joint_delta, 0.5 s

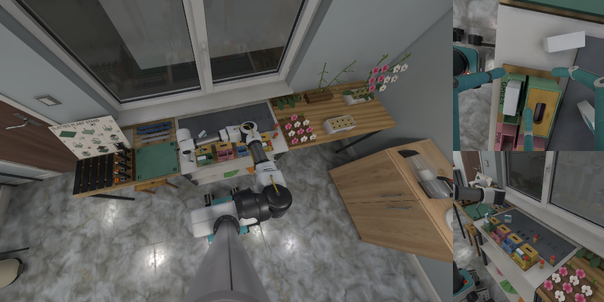R joints 72 8 -95 99 72 -86 113, 461 136 868, -2 0 -100, 94 -34 -2, 86, tips 0 -50 199, 43 25 199, -43 25 199. Torso joints 432. Base. Camera 38 -16 1931, 35 -8 -93, -22 -97 0

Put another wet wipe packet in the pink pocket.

R493402524366496489704501t500500500i500500500m499500500 B500500500
